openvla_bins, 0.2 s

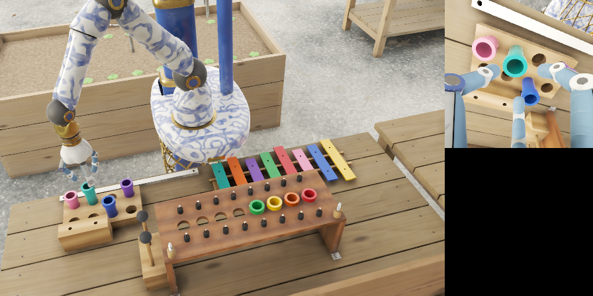R -427 89 1242, 4 74 67, 100 -9 4, 56, tips 0 -36 147, 31 18 147, -31 18 147. Base. Camera 1040, -3 -74 -67

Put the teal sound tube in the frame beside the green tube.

124 128 130 128 128 128 99 128 128 128 128 128 128 128 128 128 128 128 128
